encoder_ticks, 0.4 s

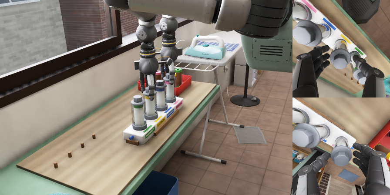R joints 114 25 -128 112 -57 11 -134, 486 -136 984, 0 1 -100, 59 -81 -1, 62, tips 0 -41 145, 23 38 146, 0 39 147, -23 38 147. L joints 102 17 -110 102 -71 8 121, 488 46 985, 0 0 -100, -59 80 0, 61, tips 0 40 145, 23 -39 147, 0 -39 147, -23 -39 146. Torso joints 807. Base. Camera -43 979 1424, 47 -79 -39, -87 -49 -6
3349,2334,590,3317,1404,2168,525,62,0,-41,145,23,38,146,0,39,147,-23,38,147,3209,2237,792,3213,1241,2133,3430,61,0,40,145,23,-39,147,0,-39,147,-23,-39,146,807,0,0,2048

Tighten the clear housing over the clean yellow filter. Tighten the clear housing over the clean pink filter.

3342,2336,604,3317,1389,2163,620,36,0,-29,144,23,31,146,0,31,146,-23,31,147,3228,2234,769,3220,1264,2145,3343,37,0,29,143,23,-31,146,0,-32,146,-23,-31,146,806,0,0,2048
